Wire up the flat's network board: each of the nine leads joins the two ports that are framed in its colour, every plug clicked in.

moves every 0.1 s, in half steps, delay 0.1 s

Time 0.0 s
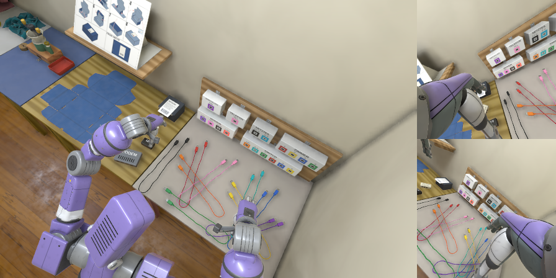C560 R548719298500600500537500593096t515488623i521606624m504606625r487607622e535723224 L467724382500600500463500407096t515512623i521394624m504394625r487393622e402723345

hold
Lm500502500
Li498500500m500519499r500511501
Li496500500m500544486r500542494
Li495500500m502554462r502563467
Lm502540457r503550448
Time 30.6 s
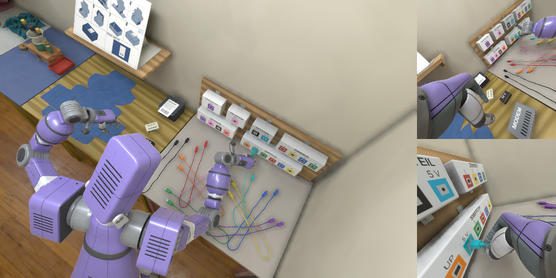C560 R588793397543562565583500445000t511544622i517551624m507545563r490543556e527786310 L411748400501600500423501436015t515475624i515432625m506457575r490460567e339747361

R502500506
hold
R501502502
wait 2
R501500502
R500500500
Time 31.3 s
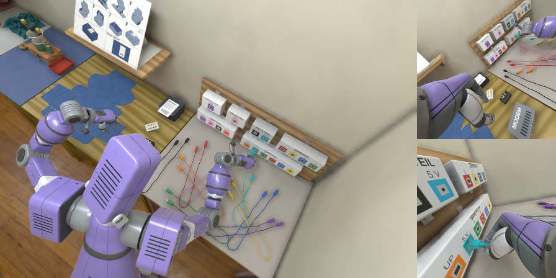C560 R588793397543562565583500445000t511544622i517551624m507545563r490543556e527786310 L411748400501600500423501437015t515475624i515432625m506457575r490460567e339747361

hold
hold
hold
hold
R502500506t506519491i504479489m500500501r500499501
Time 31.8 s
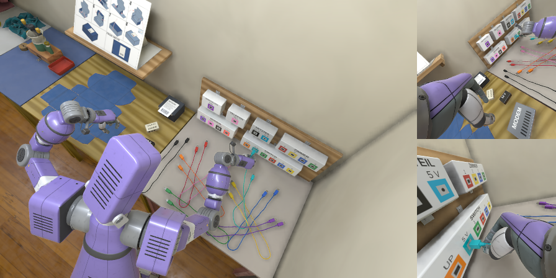C560 R588793397543562565583500445000t511544622i517551624m507545563r490543556e527786310 L411748400501600500423501437015t515475624i515432625m506457575r490460567e339747361

R505498514500498500500t505505497i502493496m500501503r500498504
R505498516t504490501i499509500m500499505r500500506
R505498516t503485502i498515501m499499509r500498508
Ri498516502r500498507
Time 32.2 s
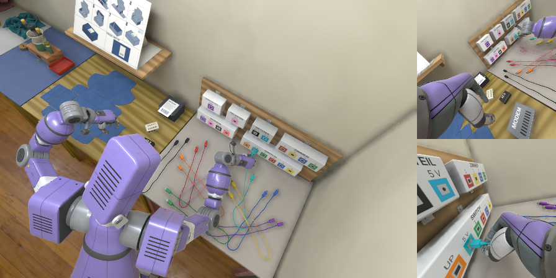C560 R588793397543562565584500445000t515536623i516557624m507544569r490542562e527785311 L411748400501600500423501437015t515475624i515432625m506457575r490460567e339747361

R504498512i498514502r500498505
R503498508502498499500i499509501m500500502
Rr500500501
R502498503i500502500m500499501
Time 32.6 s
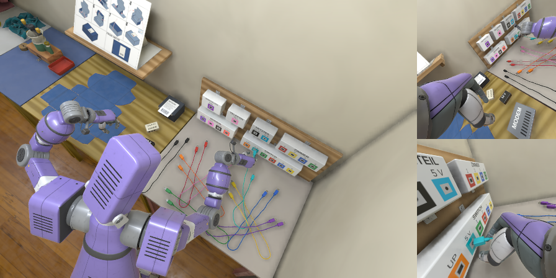C560 R588793398543562566584500445014t515528624i514570625m506544574r490540567e527785311 L411748400501600500423501437015t515475624i515432625m506457575r490460567e339746361

R500496497i500500501
R498494491i500499500
R496496488i500497500
R497498490i500496499r500500499
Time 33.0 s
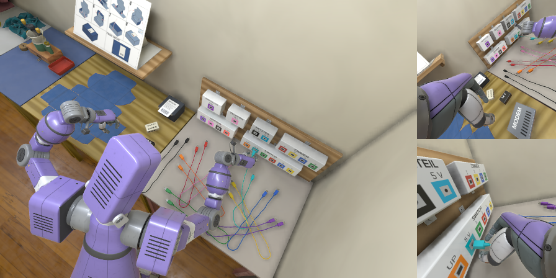C560 R588792397543562566584500446014t515528624i514570626m506543574r490540567e527786310 L411748400501600500423501437015t515475624i515432625m506457575r490460567e339746361

Ri500496500
hold
R500500500
Ri500499500
hold
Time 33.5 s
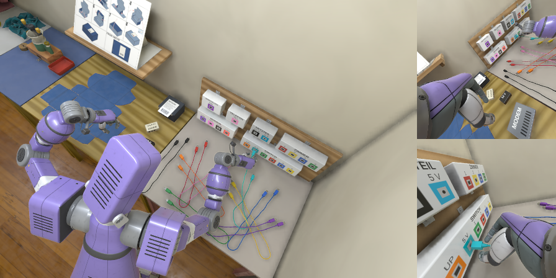C560 R588792396543562566584500446012t515528624i515566626m506543574r490540566e527786309 L411748400501600500423500437015t515475624i515432625m506457575r490460567e339747361

hold
R503502498
R505504494t500502500i500496500
R505504494t500504500i501494500
R503502498t500504500i501494500
Rt500504500i501494500
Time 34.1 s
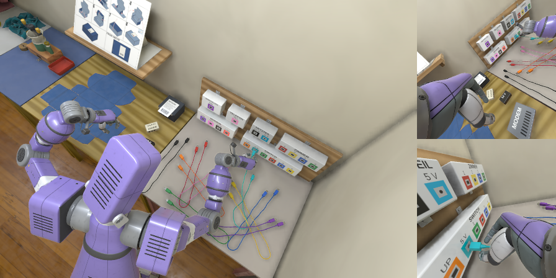C560 R588792395543562566584500446007t515531624i515562626m506543574r490540566e528786308 L411748400501600500423501437015t515475624i515432625m506457575r490460567e339747361

Rt500504500i500494500
Rt500504500i500494500
Rt500504500i501493499
Rt500504500
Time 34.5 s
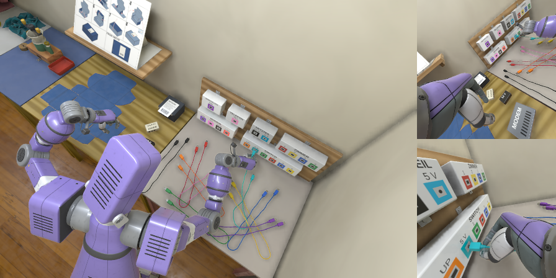C560 R589792395543562566584500446000t515535624i516556626m506543574r490540566e528786308 L411748400501600500423501437015t515475624i515432625m506457575r490460567e339747361

Rt500505498i501493497
Rt502516494i503483493m500500497r500500497
Rt503526488i505474487
Rt504527488i506472486m500500497r500500497
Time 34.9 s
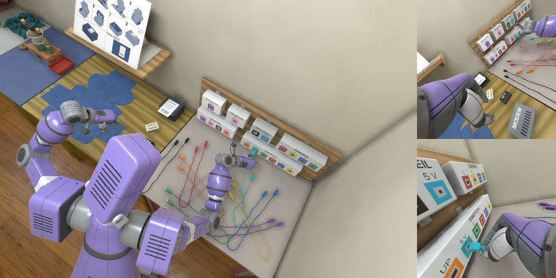C560 R589792395543562566584500446000t515536624i516553625m506543573r490540565e528786308 L411748400501600500423501437015t515475624i515432625m506457575r490460567e339747361

Rm500500497r500500497
Rt502518493i504479491m500500497r500500497
Rt501511496i502487495m500500497r500500497
Rt501512496i502486495m500500497r500501497
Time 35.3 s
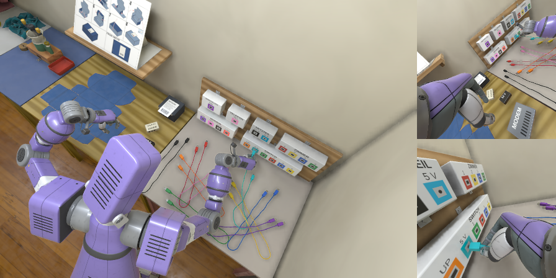C560 R589792395543562566584500446000t515537624i516553626m506543569r490540561e528786308 L411748400501600500423501437015t515475624i515432625m506457575r490460567e339747361

Rm500500497r500501497
R497498502m500500497
R495494506m500500497r500501498
R494492509
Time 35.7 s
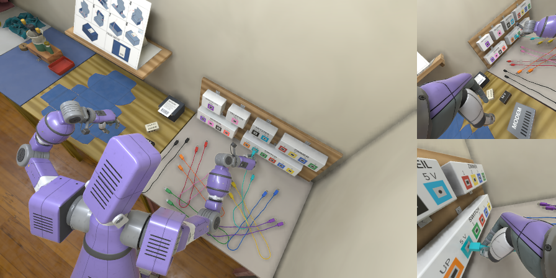C560 R588792395543562566584500446000t515536624i516553626m506543565r490541557e527786309 L411748400501600500423501437015t515475624i515432625m506457575r490460567e339747361

R498494511t502515496i503484494m500501498r500501499
R502496513t502517494i503481492r500501499
R505498516t502520492i504478490m500501499
R504500519t503523491i504475488
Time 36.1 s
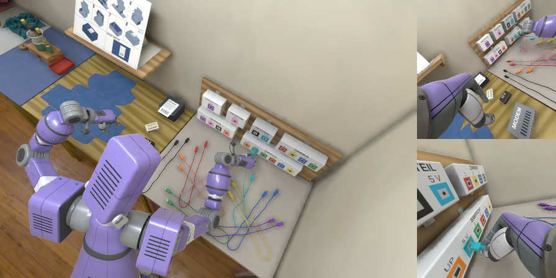C560 R588791396543562566584500445000t515537624i519553626m506544563r490543556e527786310 L411748400501600500423501437015t515475624i515432625m506457575r490460567e339747361

R505502524t503526489i503473486
Rt505528488i506471485
R504502519i506472485
hold
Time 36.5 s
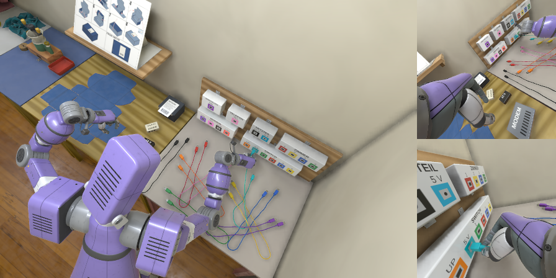C560 R588791397544562565583500445000t511538623i517550625m506545562r490543556e527785311 L411748400501600500423501437015t515475624i515432625m506457575r490460567e339747361

hold
hold
R504508519
R507512520
R507512520
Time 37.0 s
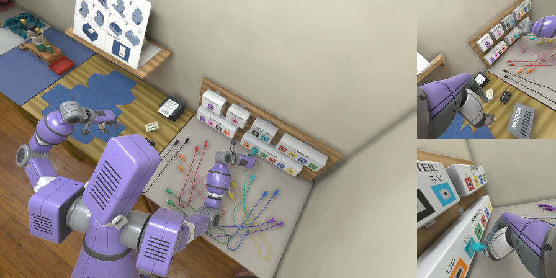C560 R588791397544562565583499445000t512540623i517549625m506545562r490543556e527785311 L411748400501600500423501437015t515475624i515432625m506457575r490460567e339747361

hold
hold
Ri505475487
hold
